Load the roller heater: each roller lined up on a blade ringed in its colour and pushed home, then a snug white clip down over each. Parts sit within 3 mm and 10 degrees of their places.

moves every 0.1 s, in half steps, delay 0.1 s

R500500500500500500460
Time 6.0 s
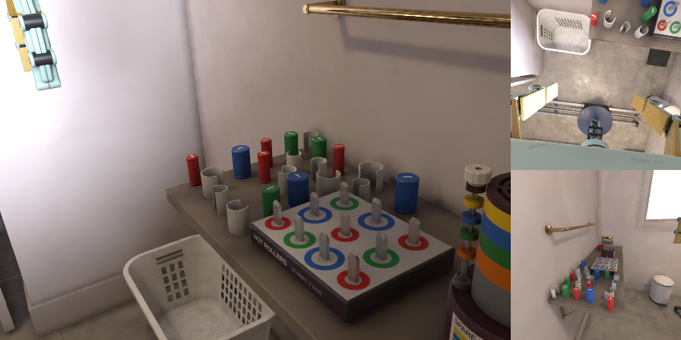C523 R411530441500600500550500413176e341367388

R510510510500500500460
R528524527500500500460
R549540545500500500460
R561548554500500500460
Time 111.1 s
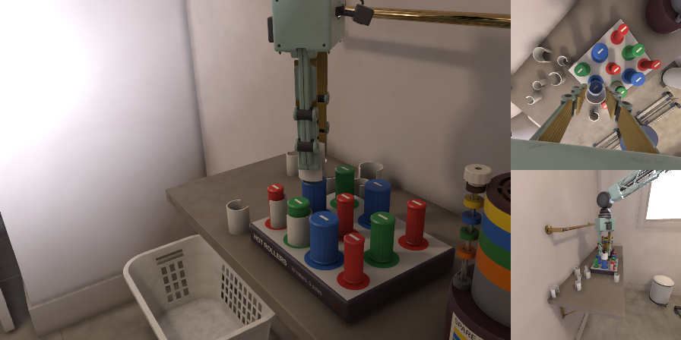C523 R521563424500600500466500406047e415439387

R500528500
R498538500
R498550500
R498564498
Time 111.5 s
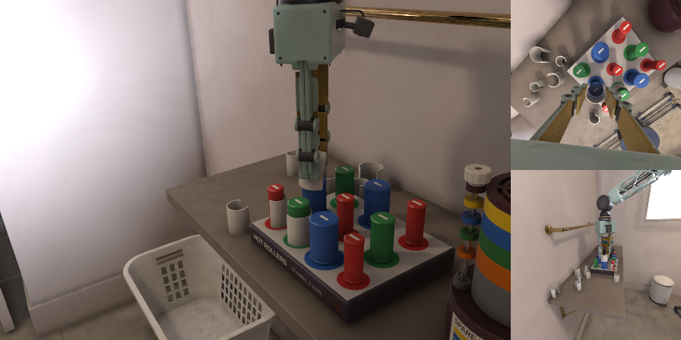C523 R521567424500600500466500406048e416442387

R496568499
R498568498
R498564500
R498552498
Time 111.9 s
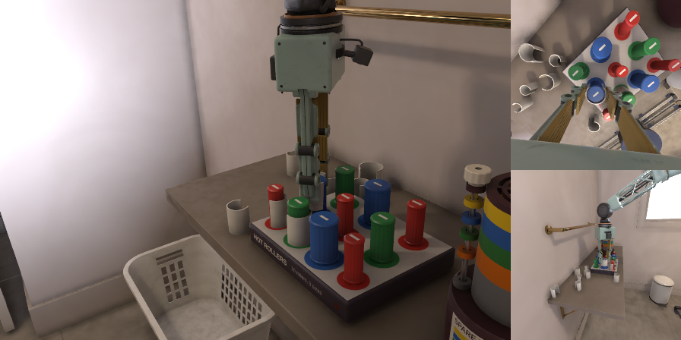C523 R521578424500600500466500406048e418446388

R496538499
R496526499
hold
hold
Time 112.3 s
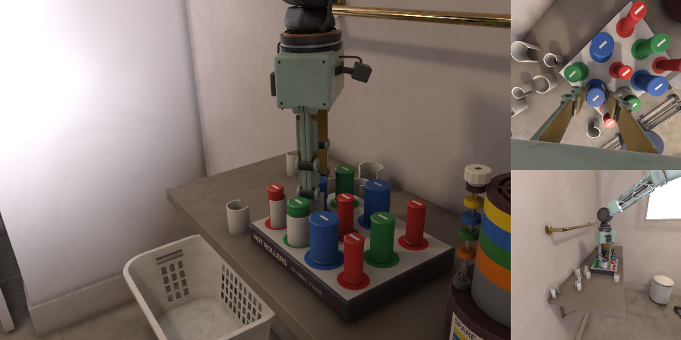C523 R521582424501600500466501406047e419449388

hold
R498520500
R498528500
R498528498
R498522498
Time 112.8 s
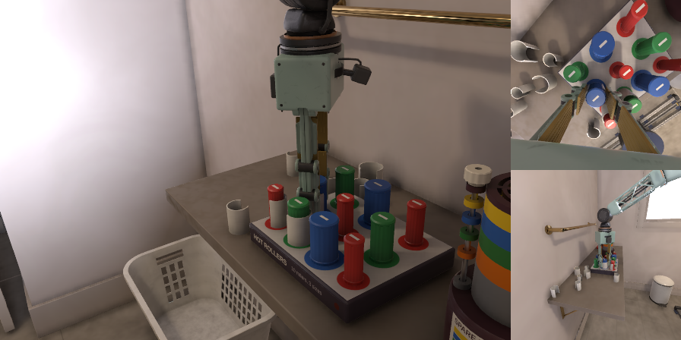C523 R521584424500600500466500406047e419449388

hold
hold
R500512500
R500506500498500500510
R500504500
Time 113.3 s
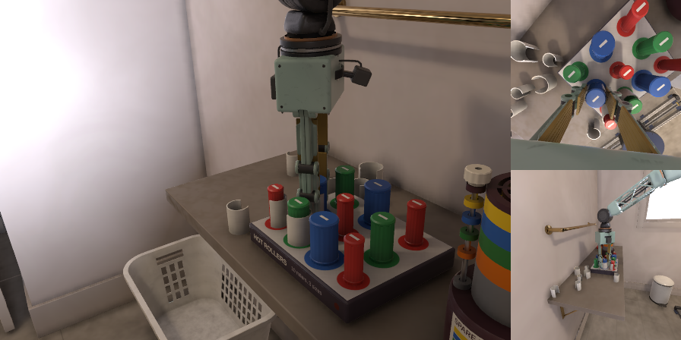C523 R521584424500600501466501406047e419450388

hold
hold
hold
hold
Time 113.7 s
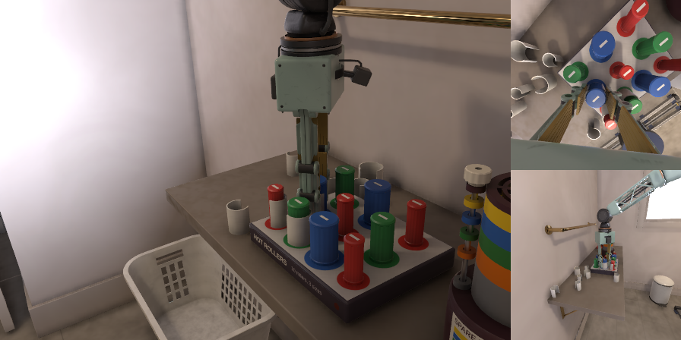C523 R521584424500600500466500406047e419450388

hold
hold
R500494500
R500472500
